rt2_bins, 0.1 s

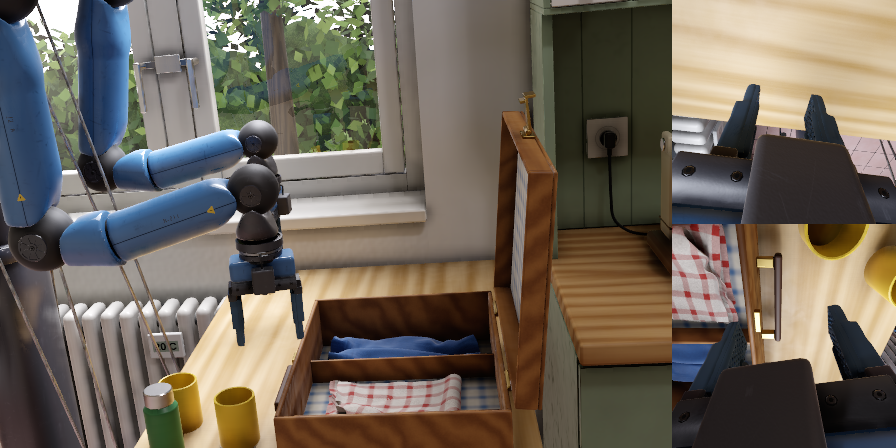R 386 -184 141, -1 0 -100, -98 -21 1, 78. L 317 205 139, 1 0 -100, -3 -100 0, 44. Base. Camera 674 -1368 659, -14 95 -28, 99 11 -10

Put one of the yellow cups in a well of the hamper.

0 128 128 128 128 128 128 44 128 128 128 128 128 128 136 128 128 118
